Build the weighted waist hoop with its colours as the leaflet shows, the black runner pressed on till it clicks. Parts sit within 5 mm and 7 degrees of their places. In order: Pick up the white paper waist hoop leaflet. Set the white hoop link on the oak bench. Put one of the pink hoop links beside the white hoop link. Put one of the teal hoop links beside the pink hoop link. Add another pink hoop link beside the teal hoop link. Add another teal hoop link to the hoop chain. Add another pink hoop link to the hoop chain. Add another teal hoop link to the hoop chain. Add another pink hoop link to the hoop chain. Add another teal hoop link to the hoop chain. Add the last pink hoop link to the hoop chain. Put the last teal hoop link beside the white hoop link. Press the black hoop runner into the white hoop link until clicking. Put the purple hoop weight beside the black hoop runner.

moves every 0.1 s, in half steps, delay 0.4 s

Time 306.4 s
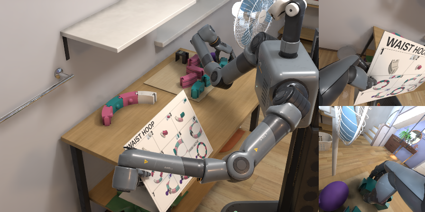C535 R586785778501599514600500498042t517517624i526576625m506575625r485576621e571759685 L486761527566550556574449456000t517461624i524448625m506447624r487446621e560730502

Rt500506499i500496499m500497499r501493500
Rt501520495i499490497m500494497r501494500
Rt503532491i499485495m500491497
R500496500t504535489i499483495m500490497r500495498
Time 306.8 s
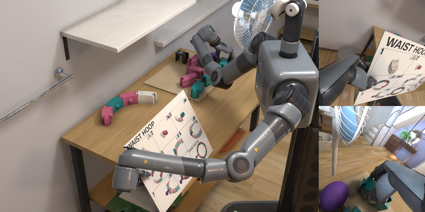C535 R586785778501599514600500498035t517519624i526570625m506570626r485570621e571759685 L486761527566550556574449456000t517461624i524448625m506447624r487446621e560730502

R500478500t504535489i499482494m500490497r500494498
R500454500e483484505
R499432499r500495499e477478511
R493422498500496500500
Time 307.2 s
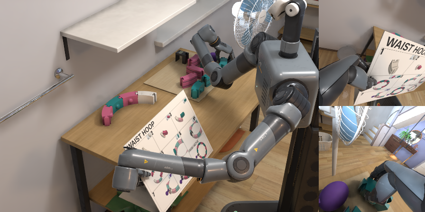C535 R586785778501599514600500498032t517521623i525569625m506569625r486567621e571759685 L486761527566550556574449456000t517461624i524448625m506447624r487446621e560730502

R473438501500484500500
R453464503500470500500 Lm500508496r499502500
R443482504500464500500
R443488504500464500500
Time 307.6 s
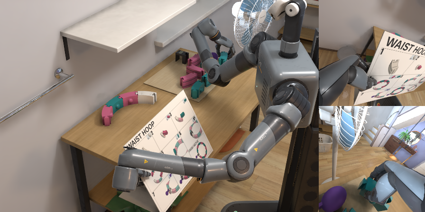C535 R585771778500599514600500499031t517521624i525569625m506569625r486567621e567755687 L486761527566550556574449456000t517461624i524448625m506447624r487446621e560731502

R446490504500464500500 Lr499503499
R445490503500462500500
R445492500500464500500
R443494499501464501500
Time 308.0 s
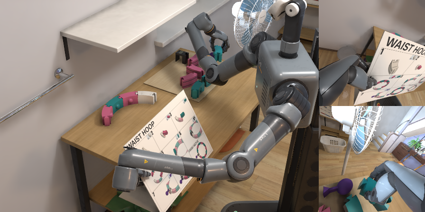C535 R573766778497599514597499524031t517521624i525569625m506569625r486567621e565754685 L486761527566550556574449456000t517461624i524448625m506447624r487446621e560731502

R441496493500464503500
R439494489499464501500
R439494486500464500500
R437496480500464500500
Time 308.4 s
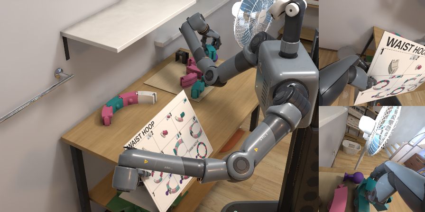C535 R561764779494599513587499550031t517521624i525569625m506569625r486567621e563755681 L486761527566550555574449456000t517461624i524448625m506447624r487446621e560730502

R437496475500464500500
R434498472500462500500
R434496472501464501500
R436496470500464503500
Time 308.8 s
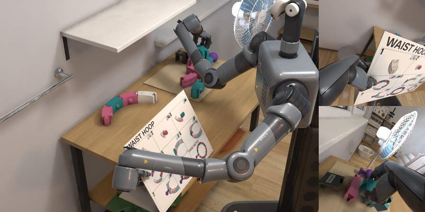C535 R547763775490599510570499572031t517521624i525569625m506569625r486567621e562755676 L486761527566550555574449456000t517461624i524448625m506447624r487446621e560731502

R436498467499464501500
R436498467500464500500r500494498
R436498465500464500500
R439498465500464500500
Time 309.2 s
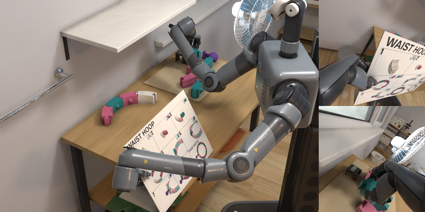C535 R532763768487599507547500588031t517521624i525569625m506569625r486567621e561756670 L486761527566550555574449456000t517461624i524448625m506447624r487446621e560730502

R440498463500464500500
R441498462499464501500
R442498459499462501500
R443498461500464500500
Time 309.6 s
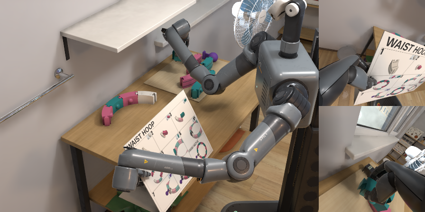C535 R518762760487599504521499598031t517521624i525569625m506569625r486566621e560756666 L486761527566550556574449456000t517461624i524448625m506447624r487446621e560730502

R444498459500464500500
R444500456499464501500
R446500455499464501500
R447500454500464500500
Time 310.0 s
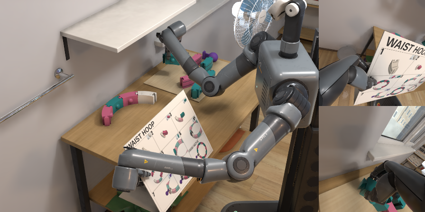C535 R507762752486599500496500600031t517521624i525569625m506569625r486566621e559756663 L486761527566550556574449456000t517461624i524448625m506447624r487446621e560731502

R447500451500464500500
R449500449499464501500
R450500448500464503500
R453500445501464501500 Lt506468484m500507497r499504499
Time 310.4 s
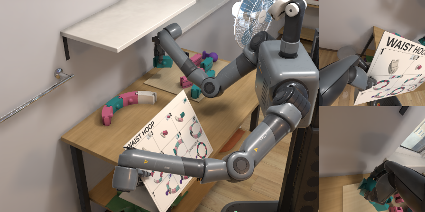C535 R494762742487599496469500595031t517521624i525569625m506569625r486566621e558755659 L486761527566550556574449456000t517461624i524448625m506447624r487446621e560731502

R455500444500464500500
R456500442499462501500
R457500441499464501500
R458500438500464500500e504504507
